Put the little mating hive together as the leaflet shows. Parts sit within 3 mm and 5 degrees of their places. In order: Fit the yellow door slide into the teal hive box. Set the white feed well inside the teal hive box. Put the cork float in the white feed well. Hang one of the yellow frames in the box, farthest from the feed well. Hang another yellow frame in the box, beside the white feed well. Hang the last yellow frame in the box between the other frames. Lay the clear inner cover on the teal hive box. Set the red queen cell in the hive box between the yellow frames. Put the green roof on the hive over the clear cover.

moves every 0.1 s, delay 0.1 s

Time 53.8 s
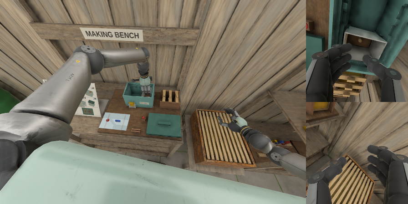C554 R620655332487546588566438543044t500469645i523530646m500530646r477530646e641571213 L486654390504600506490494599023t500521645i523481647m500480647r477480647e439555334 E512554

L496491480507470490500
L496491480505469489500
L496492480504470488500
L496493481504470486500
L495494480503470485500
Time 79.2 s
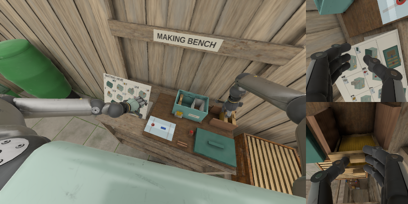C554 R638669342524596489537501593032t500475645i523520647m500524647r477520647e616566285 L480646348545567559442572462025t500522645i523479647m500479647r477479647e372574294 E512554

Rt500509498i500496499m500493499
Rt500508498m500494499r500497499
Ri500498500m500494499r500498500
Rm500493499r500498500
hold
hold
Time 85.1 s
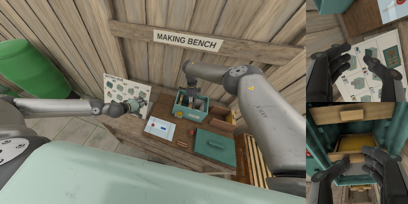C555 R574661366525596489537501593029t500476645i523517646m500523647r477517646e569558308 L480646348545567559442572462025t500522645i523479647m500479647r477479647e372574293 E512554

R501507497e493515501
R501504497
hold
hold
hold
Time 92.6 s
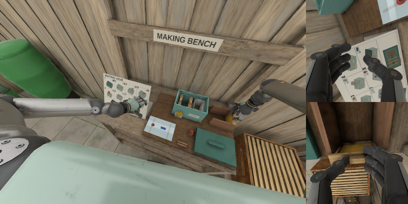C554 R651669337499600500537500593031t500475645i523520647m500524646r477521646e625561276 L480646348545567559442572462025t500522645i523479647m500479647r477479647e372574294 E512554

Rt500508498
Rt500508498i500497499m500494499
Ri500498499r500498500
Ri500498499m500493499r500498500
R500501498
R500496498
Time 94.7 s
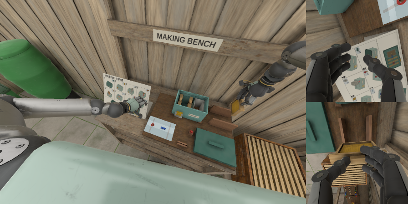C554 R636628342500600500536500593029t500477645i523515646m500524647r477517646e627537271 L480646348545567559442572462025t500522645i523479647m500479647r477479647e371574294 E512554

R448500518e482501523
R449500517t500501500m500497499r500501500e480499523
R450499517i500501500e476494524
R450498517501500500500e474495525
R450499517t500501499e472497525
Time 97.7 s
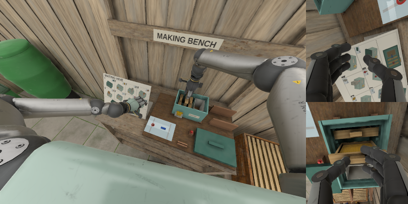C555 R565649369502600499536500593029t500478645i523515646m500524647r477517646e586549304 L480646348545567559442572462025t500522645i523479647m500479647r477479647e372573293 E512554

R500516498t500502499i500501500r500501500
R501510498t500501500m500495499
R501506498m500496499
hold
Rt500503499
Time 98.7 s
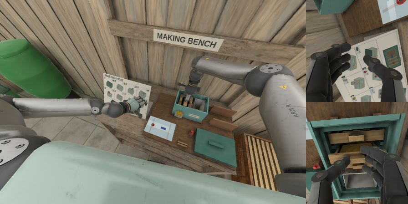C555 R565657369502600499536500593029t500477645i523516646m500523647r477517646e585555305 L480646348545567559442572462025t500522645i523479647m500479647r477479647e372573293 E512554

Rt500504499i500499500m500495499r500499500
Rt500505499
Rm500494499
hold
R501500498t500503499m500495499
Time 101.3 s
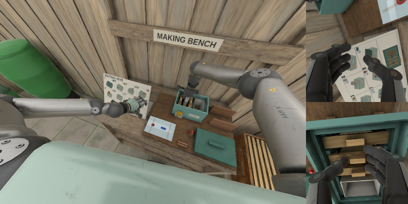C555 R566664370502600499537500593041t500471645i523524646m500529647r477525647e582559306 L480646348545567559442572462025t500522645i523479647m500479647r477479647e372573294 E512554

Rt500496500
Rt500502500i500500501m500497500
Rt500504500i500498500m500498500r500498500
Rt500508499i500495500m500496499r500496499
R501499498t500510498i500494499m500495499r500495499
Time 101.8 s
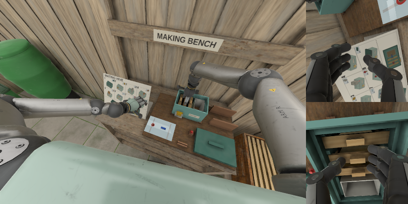C555 R566664370502600499537500593046t500468645i523530647m500531647r477527647e582559306 L480646348545567559442572462025t500522645i523479647m500479647r477479647e372573294 E512554

R501494498t500510498i500494499m500495499
R501487498t500499501i500501501m500499501r500503501
R501481498i500503501m500501501
R501482498
R500489498r500502500
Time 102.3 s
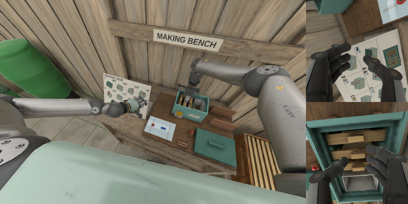C555 R566659369502600499537500593038t500473644i523527647m500528647r477527647e584556305 L480646348545567559442572462025t500522645i523479647m500479647r477479647e372573293 E512554

hold
R501500499t500499500
R501500499
hold
hold
R501495498
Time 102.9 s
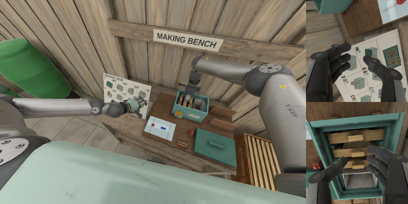C555 R566657369502600499537500593040t500471645i523528647m500528647r477528647e584554305 L480646348545567559442572462025t500522645i523479647m500479647r477479647e372573293 E512554

R501489498
R501482498
R501478498
R501479498
R501482498
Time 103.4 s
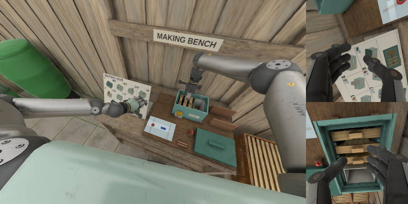C555 R566651369502600499537500593040t500471645i523528647m500528647r477528647e586550304 L480646348545567559442572462025t500522645i523479647m500479647r477479647e372573293 E512554

R501489498
hold
hold
hold
B500502499
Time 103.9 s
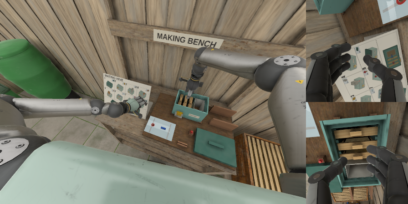C555 R566646369502600499537500593040t500471645i523528647m500528647r477528647e587548304 L480646348545567559442572462025t500522645i523479647m500479647r477479647e372573293 E512554

R501499498 B501510493
B503523482
B505537472
B507547466
B508551464
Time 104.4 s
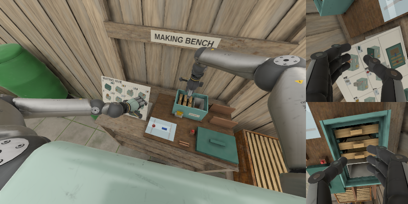C554 R565646370501600499537500593040t500471645i523528647m500528647r477528647e586548306 L479646348544567559442572462025t500522645i523479647m500479647r477479647e371574292 E512554

B507548466
B506541470
B504530477
B502515487
hold
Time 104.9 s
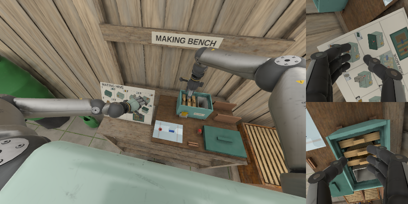C555 R567646369502600499537500593040t500471645i523528647m500528647r477528647e590548303 L481646348545567559442572462025t500522645i523479647m500479647r477479647e375574292 E512554

hold
hold
hold
hold
hold
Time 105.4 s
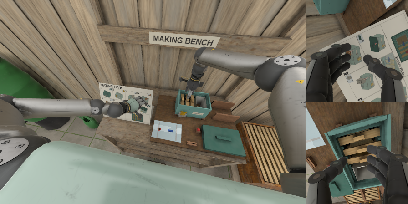C554 R565646370501600499537500593040t500471645i523528647m500528647r477528647e586548305 L479646348545567559442572462025t500522645i523479647m500479647r477479647e371573294 E512554

hold
hold
hold
R499499494502500500500t500502500i500497500m500498500r500498500
R495499491504500500500t500505500i500495500m500495500r500495500
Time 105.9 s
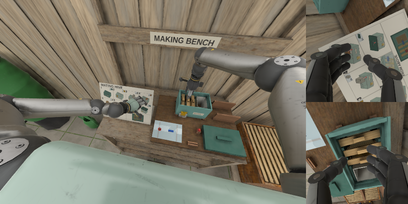C555 R566646369502600499537500593040t500471645i523528647m500528647r477528647e587548304 L480646348545567559442572462025t500522645i523479647m500479647r477479647e372573293 E512554

R493500485507500501500i500495500m500495500
R490500479510499501500t500505500i500495500m500495500r500495500
R487500472514498502500t500502500i500498500m500499500r500499500
R483501467516498502500t500505498i500497499m500497499r500497499
R479506460517497501500t500501500i500499500m500499500r500499500e529505481
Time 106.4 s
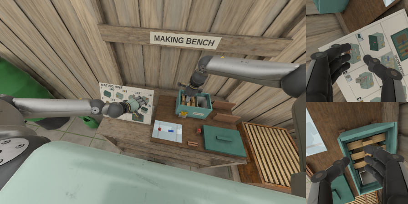C555 R560646360501598518535483592029t500476645i523522647m500522647r477523647e602547297 L480646348545567559442572462025t500522645i523479647m500479647r477479647e372573293 E512554

R475510455517496501500t500503500i500498500m500498500r500498500e522509485
R473517454513496501500t500506498i500497499m500497499r500497499e512515492
R473524455508495500500t500500501i500499500m500499500r500500501
R476530459500495499500i500501500m500501500e494532503
R479534464492496499500m500501501r500501501
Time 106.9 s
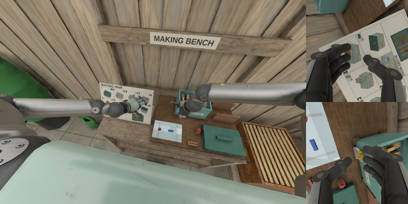C554 R546655338499592540528462588023t500480644i523520646m500520646r477521646e611553291 L480646348545567559442572462025t500522645i523479647m500479647r477479647e372574294 E512554

R480537468486496498500
R483536472484496498500t500499500 L500499499
R485532476483497498500
R488526480483498499500
R491520484487498499500
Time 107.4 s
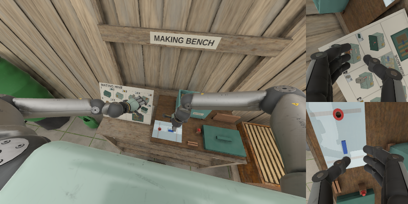C554 R537674323500599514521487597026t500477645i523521646m500521647r477521647e601567296 L480646348545567559442572462025t500522645i523479647m500479647r477479647e372573294 E512554

R494515488491499500500
R496511490494500500500e490504504
R497507494e493502503
R499503496
hold
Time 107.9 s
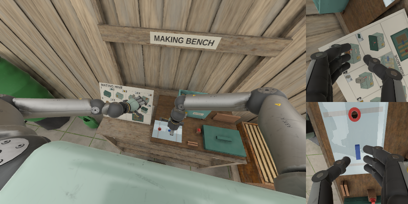C554 R533681317500600501520499598026t500477645i523521646m500521647r477521647e594572299 L480646348545567559442572462025t500522645i523479647m500479647r477479647e372573294 E512554

R501499499
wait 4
R501500500
hold
hold
hold
R501505500
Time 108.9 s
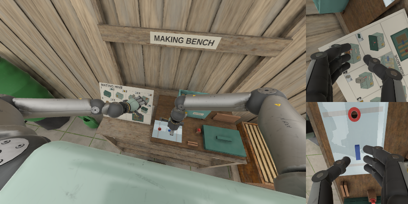C554 R534681318500600501520499598026t500477645i523521646m500521647r477521647e594572299 L480646348545567559442572462025t500522645i523479647m500479647r477479647e372573294 E512554

R502512501499499500500
R502515501
R501515500
R501513499
R501510499e498511497
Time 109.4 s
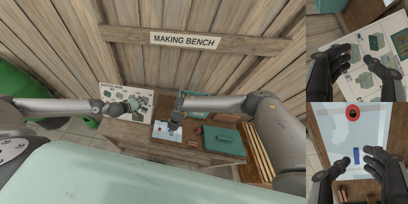C554 R534687318500600500519500598026t500477645i523521646m500521647r477521647e593576298 L480646348545567559442572462025t500522645i523479647m500479647r477479647e372573294 E512554

R501506499
hold
hold
Rt500501500i500499500m500498500r500497500
Rt500505500i500496500m500494500r500494500
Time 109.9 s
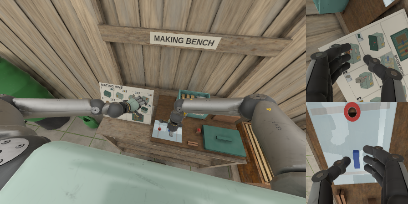C554 R534690319500600500519500598026t500478645i523521646m500521647r477521647e592579298 L480646348545567559442572462025t500522645i523479647m500479647r477479647e372573294 E512554

hold
Ri500496500m500494500r500494500
Rt500505500i500496500m500494500r500494500
Rt500505500i500496500m500494500r500494500
Ri500496500m500494500r500494500
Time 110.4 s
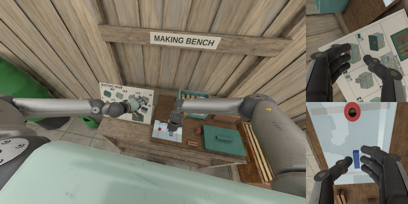C554 R534690319500600500519500598013t500482645i523516646m500513647r477514647e592579298 L480646348545567559442572462025t500522645i523479647m500479647r477479647e372573294 E512554

Rt500505500i500495500m500494500r500494500
Rt500499500m500499499r500499499
Ri500495500m500500499
Rt500500499i500495500r500500499
Ri500495500
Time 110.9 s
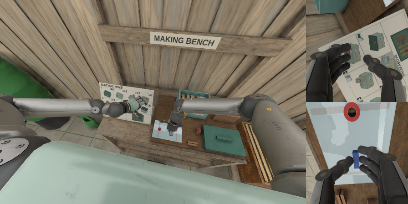C554 R534690319500600500519500598010t500484645i523510647m500511647r477511647e592579297 L480646348545567559442572462025t500522645i523479647m500479647r477479647e372573294 E512554

Rt500502499i500500499m500498499r500498499
Rt500507498i500498499m500496499r500496499
Rt500511496i500497498m500494498r500495498
Ri500495498r500494498
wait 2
R501494498m500494498
R501487499
R504479502
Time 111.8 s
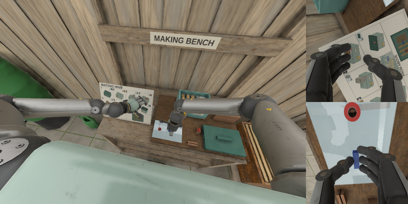C554 R534690318500600500519500598008t500485644i523509646m500511646r477510646e593579297 L480646348545567559442572462025t500522645i523479647m500479647r477479647e372573294 E512554

R507472505
R511463509
R515458512e514471500
R517454514e513467500
R518453515
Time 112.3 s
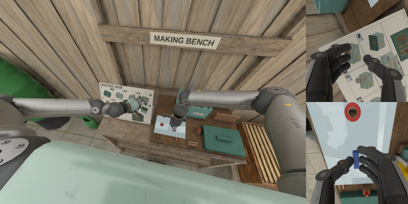C554 R538673322500600500519500598008t500485644i523509646m500511647r477510646e599568297 L480646348545567559442572462025t500522645i523479647m500479647r477479647e372573294 E512554

R521455518
R525459522501500499500
R530468527
R535476532
R538487534
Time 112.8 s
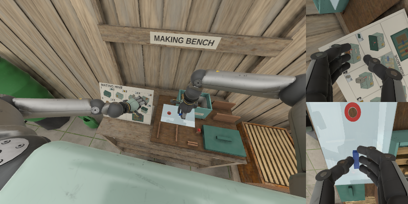C554 R551651334501600501519499598008t500485644i523509646m500511647r477510646e606554295 L480646348545567559442572462025t500522645i523479647m500479647r477479647e372573294 E512554

R539494536e501491500
R539498536501500500500
R539498536
R539499534501500499500
R536499533
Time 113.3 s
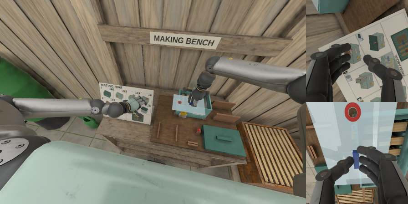C555 R571648353500600501520499598008t500485644i523509646m500511647r477510646e607550294 L480646348545567559442572462025t500522645i523479647m500479647r477479647e371573293 E512554

R531500528
R526502523
R518508515
R510513508501500499500
R505512502
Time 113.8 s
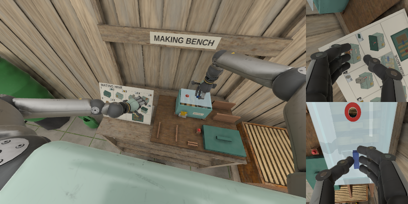C555 R587649368500600502520499598008t500485644i523509646m500511647r477510646e600552298 L480646348545567559442572462025t500522645i523479647m500479647r477479647e371573293 E512554

R502508500
R500504498
hold
hold
hold
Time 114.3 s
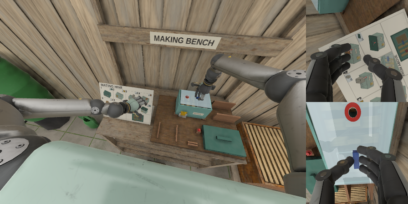C555 R588654369501600502520498598008t500485644i523509646m500511647r477510646e598555299 L480646348545567559442572462025t500522645i523479647m500479647r477479647e371573293 E512554

hold
hold
hold
R500498498
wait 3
R500501498500499501500
R499503497499498502500
R499503497499498503500
R499502498
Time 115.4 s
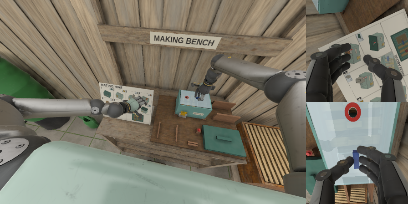C555 R587655369499600501518499598008t500485644i523509646m500511647r477510646e598556299 L480646348545567559442572462025t500522645i523479647m500479647r477479647e371573293 E512554

R500501498
hold
hold
R500500498
R501502498499500501500
R501504498
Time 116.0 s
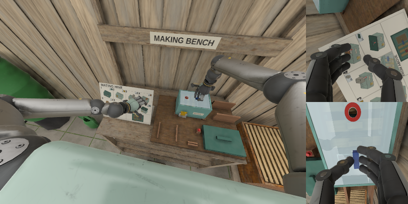C555 R587656368498600501517499598008t500485644i523509646m500511647r477510646e598556299 L480646348545567559442572462025t500522645i523479647m500479647r477479647e371573293 E512554

R500505498500500500500
R500505498
R500504498
R500504498
R500504498
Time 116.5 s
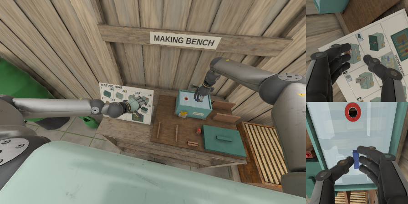C555 R587659368497600500518500598008t500485644i523509646m500511647r477510646e597558300 L480646348545567559442572462025t500522645i523479647m500479647r477479647e371573293 E512554

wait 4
R500500498t500504499i500497499m500497499r500498500
Rt500499500i500499500m500499500r500499500
Ri500501500m500501500r500501500
Rm500501500
Rt500499500i500501500m500502500r500502500
Ri500502500m500502500r500502500
Rt500494500i500506500m500506500r500506500
Rt500493500i500508500m500509500r500509500
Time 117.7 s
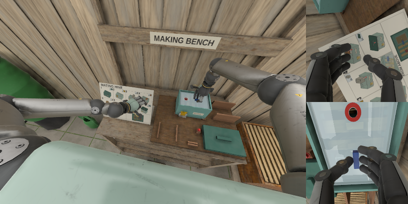C554 R587660369497600500517500598011t500484644i523511647m500512647r477511646e596559300 L480646348545567559442572462025t500522645i523479647m500479647r477479647e372573293 E512554

Rt500492500m500509500r500510500
Rt500493501m500508500r500508501
Rt500494501r500506501
Rt500498501m500502500r500503501
Rt500503500i500498500m500497500r500499500
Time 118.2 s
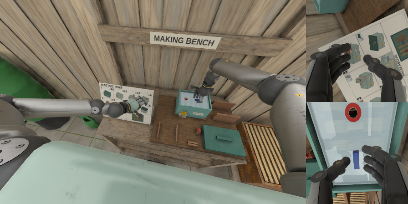C554 R587660369497600500518500598029t500476644i523519647m500522646r477521646e596559300 L480646348545567559442572462025t500522645i523479647m500479647r477479647e372573293 E512554

Rt500508498i500496499m500494499r500496499
Rt500511497i500495498m500493499r500494499
Rm500494499 Lt500503501i500496501m500497501r500496501
Rt500507498r500495499 Lt500516505i500481503m500485504r500481503
Rt500505499i500496500m500497500 Lt500531505i500451500m500466504r500451500
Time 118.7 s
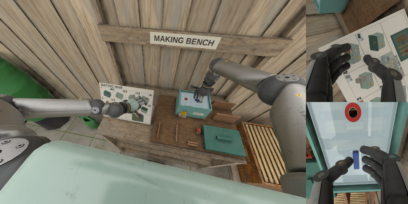C555 R587660368497600500517500598015t500484643i523515645m500517646r477517645e596559300 L480646348545567559442572462026t500523645i523479647m500479647r477479647e371573293 E512554

Ri500496500m500497500r500497500 Lt500544501i500436491m500456500r500437491
Rt500504499i500495500r500497500 Lt500541496i500443484m500461496r500443484
Rt500504499m500497499 Li500462481r500462481
Rt500505499i500496499m500497499r500497500 Lt500516496i500482488
Ri500496499m500496499 Li500490492r500490492
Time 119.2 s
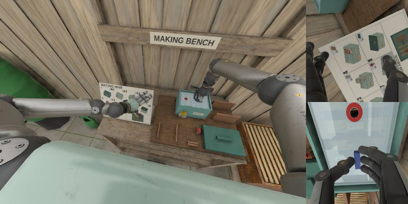C555 R587660368497600500518500598010t500487642i523512646m500514646r477513645e596559300 L480646348545567559442572462121t500568647i523408637m500430648r477407637e371573293 E512554

hold
R501497498t500502500i500498500m500498500r500499500 L503499498t500497499m500503500
R501491498t500499500i500499500m500500501r500501500 L508499496t500493500m500507500
R502484497501500500500t500498501e505489499 L516500493499498499500t500490500m500510500
R504480494t500500501m500499500e511485496 L524500490498496497500t500490499m500510499
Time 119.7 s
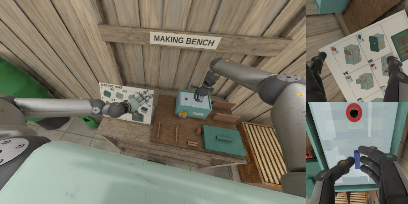C555 R587659368497600500517500598010t500486643i523512646m500514646r477513646e597559299 L481646347545567559442572462124t500572646i523398630m500430647r477397629e372574294 E512554

R510481488504500502500e526487486 L532499488495493494500t500491499m500510499e522518520
R515485482508500503500t500497501i500505501m500503500r500502501 L539498486492489490500t500492499m500510499e529518522
R521487477512500505500t500494501i500507501m500505500r500504501 L547498483490486486500t500494500m500511500e536522523
R523491472515500506500t500491501i500510501m500508500r500508501 L550502481489484485500t500494500m500511501
R524491471517500506500t500489500i500511500m500510500r500510500 L550500482488483484500t500493500m500512501
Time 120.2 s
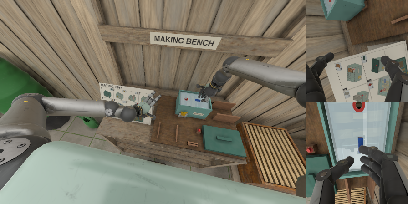C555 R593650362494599512517489598014t500484645i523514647m500515646r477515646e616552286 L499646341545567558461574445095t500559645i523398629m500446646r477397629e386585304 E512554

R525496469517500506500t500491500i500509500m500509500r500509500 L549501481488483484500t500492500m500512500
R524501468518500507500 L548505482488482484500t500491500m500511500e547537504
R523504470518500507500 L548508483487482484500t500491500m500511500e547533502
R522510472518500506500m500501500 L547511483487482483500t500491500m500511500e546526503
R520516475518500506500 L545515483488483483500t500491500m500512500e545519503
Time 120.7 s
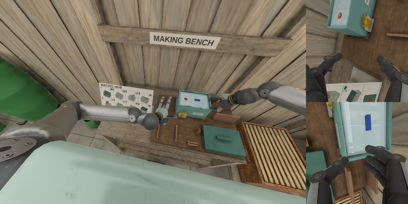C554 R606649347484589543520460589035t500473645i523525647m500526647r477526647e639556250 L526648332546567557504563423069t500550645i523398629m500463647r477397629e409604309 E512554

R518521477517500506500 L544520484488483484500t500491500m500512500e546515502
R515524480516500505500 L543523484487483484500t500491500m500506500e547514499
R513524483513501504500 L541524485487483484500t500490500m500505500e545515494
R512521485509501503500 L541526485487483484500t500489500m500504500
R508516489505500501500 L540526485488483484500t500488500m500503500
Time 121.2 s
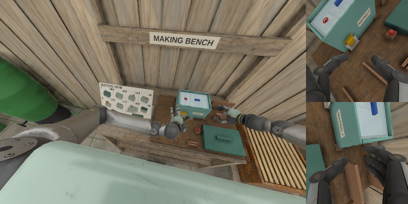C554 R615660337477571567525438574036t500473645i523526647m500526647r477526647e642562229 L550659323548567556546535419044t500538645i523398629m500476647r477397629e434613309 E512554

R504511492 L541527483487483484500t500488500
R502505496501500500500 L538526484489486487500t500497499i500501501m500506498r500502501e539518473
R500501498 L534523486492489490500t500498500i500499500m500501500r500500499e536512476
L529519489495493493500t500497500m500499500r500499499e531507479
L523515490t500496500r500498499e526505483
